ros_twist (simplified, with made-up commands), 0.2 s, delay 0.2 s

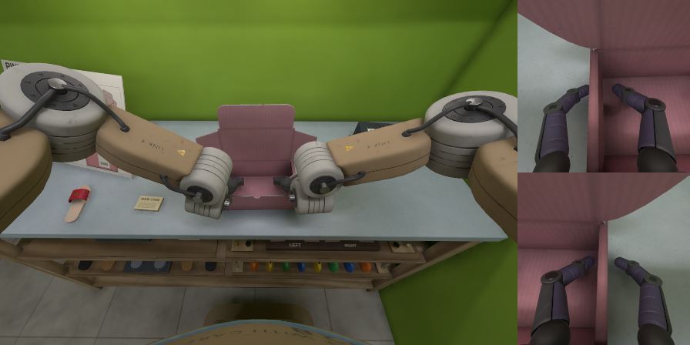R 491 -103 29, 72 0 -69, 0 -100 0, 30, tips 0 -23 145, 0 24 146. L 488 102 28, 73 1 -68, 2 -100 0, 31, tips 0 21 144, 0 -26 146. Base. Head 0 50. Camera 101 0 528, 64 0 -77, 0 -100 0

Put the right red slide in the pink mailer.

right_twist: {linear: {x: -0.035, y: -0.017, z: 0.185}, angular: {x: 0.14, y: 0.60, z: -0.13}}
right_gripper: {position: 0.037}
right_thumb: {thumb_x: 0.000, thumb_y: 0.000, thumb_z: 0.000}
right_index: {index_x: 0.000, index_y: 0.000, index_z: 0.000}
left_twist: {linear: {x: -0.035, y: 0.016, z: 0.182}, angular: {x: -0.17, y: 0.58, z: 0.20}}
left_gripper: {position: 0.035}
left_thumb: {thumb_x: 0.000, thumb_y: 0.000, thumb_z: 0.000}
left_index: {index_x: 0.000, index_y: 0.000, index_z: 0.000}
cmd_vel: {linear: {x: 0.000, y: 0.000}, angular: {z: 0.00}}
head: {pan: 0.00, tilt: 0.00}
